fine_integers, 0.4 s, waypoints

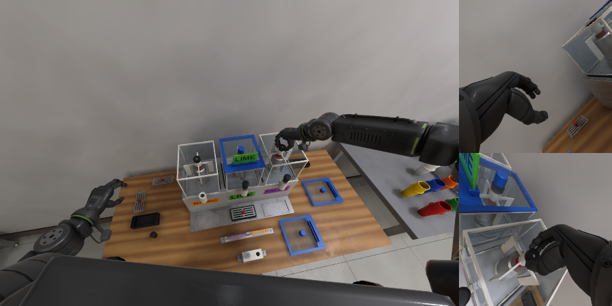R 568 -182 349, 0 -1 -100, 72 69 -1, 21, tips 12 23 104, 21 56 105, 5 58 105, -9 34 51, -18 33 46. L 334 415 315, 56 0 -83, -83 1 -56, 34, tips 13 -16 105, 20 -62 105, 5 -63 105, -8 -34 55, -18 -33 50. Base. Head 5 52. Camera 126 7 850, 62 5 -79, 8 -100 0
56821,-18224,34909,12384,28864,-119,2114,1217,2312,10429,2115,5570,10503,477,5802,10503,-857,3359,5069,-1780,3313,4561,33400,41522,31523,-18703,18864,-5739,3421,1270,-1570,10468,2031,-6218,10502,527,-6284,10548,-813,-3404,5513,-1809,-3316,4966,0,0,0,790,9037

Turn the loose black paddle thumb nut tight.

56807,-18076,35021,22839,21631,-4,614,1615,5408,9071,1815,4170,10003,487,4364,9969,-857,3459,4869,-1780,3413,4361,33412,41486,31543,-18693,18858,-5751,3470,1252,-1536,10463,2029,-6223,10500,525,-6300,10553,-816,-3407,5440,-1794,-3318,4971,-2,-4,0,790,9037
